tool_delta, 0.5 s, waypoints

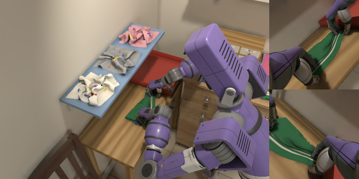R 68 1151 1008, -6 100 1, -95 -6 30, 24, tips 15 28 125, 21 66 126, 4 67 125, -13 67 121. L 21 1152 822, -4 100 4, 74 5 -67, 24, tips 14 -28 124, 21 -66 125, 4 -66 125, -12 -66 122. Base. Camera 1168, -3 73 68, 100 4 0

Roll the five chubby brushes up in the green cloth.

R499504504500500500476t502517495i499489497m500494499r500493500 L499496504500500500478t502484496i499508498m500504499r500505500 B500500500
